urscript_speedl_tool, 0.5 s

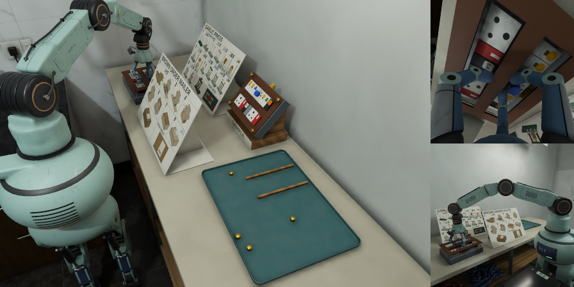R -341 731 1381, -5 100 -8, 89 8 45, 31, tips 0 -26 133, 18 12 132, -19 12 132. Base. Camera 792, 0 64 77, 100 0 0

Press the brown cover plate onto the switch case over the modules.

speedl(in_tool([0.000, 0.002, 0.009, 0.00, -0.01, 0.00]), a=5)
rq_move(226)
set_thumb([0.000, 0.000, 0.000])
set_index([0.000, 0.000, 0.000])
set_middle([0.000, 0.000, 0.000])
set_base([0.000, 0.000, 0.000])
